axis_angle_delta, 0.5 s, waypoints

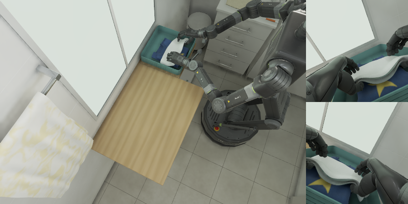R 595 -77 72, 43 31 -85, 89 3 46, 39, tips 15 20 125, 21 74 126, 4 73 126, -13 74 122, -27 76 109. L 589 73 73, 46 -27 -85, -88 -4 -47, 38, tips 15 -20 124, 21 -74 126, 4 -73 125, -12 -74 122, -28 -76 109. Base. Camera 245 909 1405, 22 -33 -92, -88 -47 -4

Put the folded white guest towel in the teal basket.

right position: -1.5 0.0 1.8; rotation: -0.09 1.00 0.01 1.3; gripper: 4.2; thumb: 0.0 -0.2 0.0; index: 0.0 0.2 0.0; middle: 0.0 0.1 0.0; ring: 0.0 0.2 0.0; little: 0.0 0.2 0.0
left position: -1.6 -0.1 1.8; rotation: 0.10 1.00 0.00 1.4; gripper: 4.2; thumb: 0.0 0.2 0.0; index: 0.0 -0.2 0.0; middle: 0.0 -0.2 0.0; ring: 0.0 -0.2 0.0; little: 0.0 -0.2 0.0
base: 0.0 0.0 0.0
